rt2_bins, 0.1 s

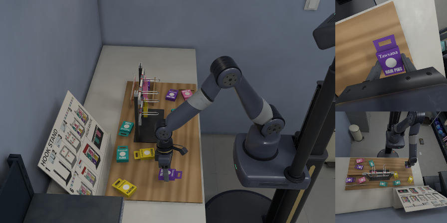R 486 163 84, -11 21 -97, 11 97 20, 55. Base. Camera 497 1147 1277, 0 -76 -65, -100 -2 3

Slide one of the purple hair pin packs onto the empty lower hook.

0 127 117 130 142 139 103 132 128 128 128
